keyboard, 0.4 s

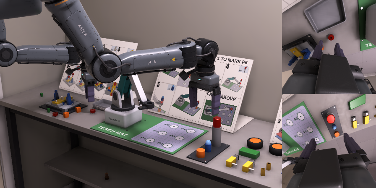R 207 568 1478, 0 100 0, 63 0 -77, 94. L -243 659 1871, -1 100 0, 31 0 -95, 41. Base. Camera 732, -1 33 94, 100 3 0

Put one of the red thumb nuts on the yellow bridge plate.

L> d6 f29 s3 e1
